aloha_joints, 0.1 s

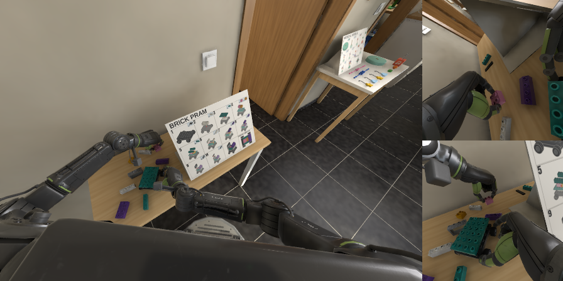R joints 26 -3 -87 84 -20 -49 120, 310 268 792, -2 74 -67, 100 2 0, 53, tips 17 1 124, 15 93 125, 6 44 73, -10 41 65, -22 40 59. L joints 7 56 -22 101 59 -43 -33, 468 335 817, 24 17 -96, -69 73 -5, 15, tips 15 -25 124, 15 -66 125, 7 -44 65, -10 -41 57, -21 -40 52. Torso joints 463. Base. Camera 95 11 1423, 59 6 -81, 11 -99 0
[0.126, 0.974, -0.386, 1.758, 1.036, -0.747, -0.578, 0.15, 0.015, -0.025, 0.124, 0.015, -0.066, 0.125, 0.007, -0.044, 0.065, -0.010, -0.041, 0.057, -0.021, -0.040, 0.052, 0.451, -0.056, -1.514, 1.463, -0.357, -0.853, 2.090, 0.55, 0.017, 0.001, 0.124, 0.015, 0.093, 0.125, 0.006, 0.044, 0.073, -0.010, 0.041, 0.065, -0.022, 0.040, 0.059, 0.463, 0.000, 0.000, 0.000]

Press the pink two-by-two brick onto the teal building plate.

[0.070, 1.069, -0.359, 1.785, 1.344, -0.694, -0.799, 0.01, 0.016, -0.043, 0.120, 0.017, -0.049, 0.120, 0.007, -0.045, 0.063, -0.010, -0.041, 0.057, -0.021, -0.041, 0.051, 0.450, -0.057, -1.515, 1.459, -0.359, -0.852, 2.090, 0.52, 0.015, 0.003, 0.124, 0.015, 0.091, 0.125, 0.006, 0.044, 0.072, -0.010, 0.041, 0.064, -0.021, 0.040, 0.059, 0.463, 0.000, 0.000, 0.000]
